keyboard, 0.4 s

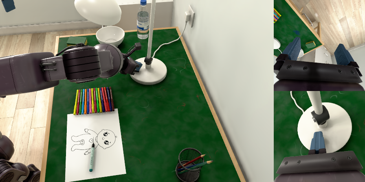R 5 818 915, 65 61 45, 57 1 -82, 0. L -526 518 948, 0 100 0, -80 0 60, 94. Camera 871, 0 73 68, 100 0 0

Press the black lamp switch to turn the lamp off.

R> a45 r32 s28 z40
